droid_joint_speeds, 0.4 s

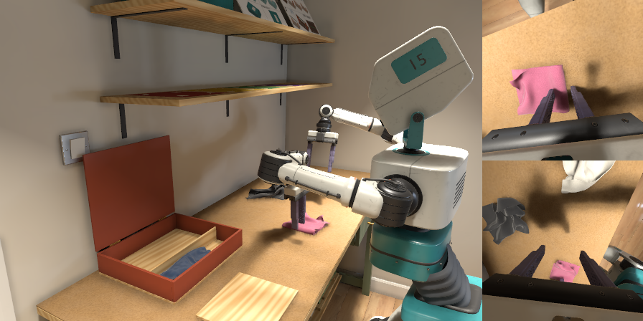R joints 107 50 -90 74 111 -101 -72, 515 -305 171, -4 24 -97, -99 -16 0, 89. L joints 101 15 -102 93 102 -77 78, 437 0 32, 0 -7 -100, -3 100 -7, 42. Torso joints 254. Base. Camera -179 1092 596, 62 -75 -25, -77 -63 -1

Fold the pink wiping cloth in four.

[0.00, 0.00, 0.00, 0.00, 0.00, 0.00, 0.00, 0.31, -0.04, 0.00, -0.03, 0.02, -0.06, 0.04, 0.02, 0.67, 0.000, 0.000, 0.000, 0.000]
